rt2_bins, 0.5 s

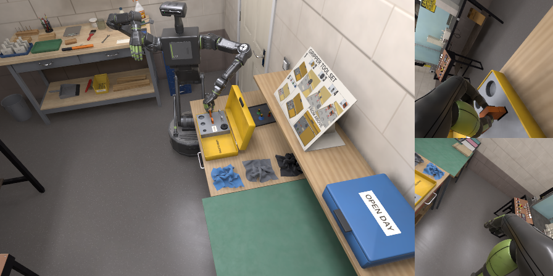R 406 -213 505, 0 0 -100, 100 0 0, 96, tips 15 -12 123, 21 106 124, 4 106 125, -13 107 122, -28 104 102. L 516 204 83, 37 8 -93, -21 98 0, 4, tips 15 -32 124, 16 -56 125, 7 -45 62, -10 -43 56, -22 -42 51. Base. Camera 2005 266 1397, -68 -4 -73, 0 100 -6

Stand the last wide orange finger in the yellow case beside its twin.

0 128 128 128 128 128 128 0 128 128 128 128 128 128 128 128 128 128 128 128 128 128 128 128 128 125 128 128 128 255 128 128 128 128 128 128 128 128 128 128 128 128 128 128 128 128 128 128
